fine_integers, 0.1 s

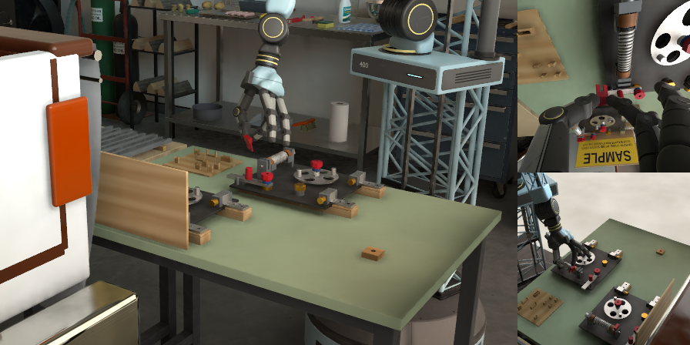R 652 11 141, 33 12 -94, -20 98 6, 10, tips 0 -20 175, 30 94 176, 0 14 178, -30 94 176. Base. Camera 1833 1552 674, -59 -75 -32, -79 61 2
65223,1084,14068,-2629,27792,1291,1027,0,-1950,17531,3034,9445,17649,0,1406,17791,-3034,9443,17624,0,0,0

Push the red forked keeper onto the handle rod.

64921,1992,13974,-3056,27263,1569,42,0,-1450,17331,3034,9543,17613,0,306,17291,-3034,9516,17629,1,0,-1
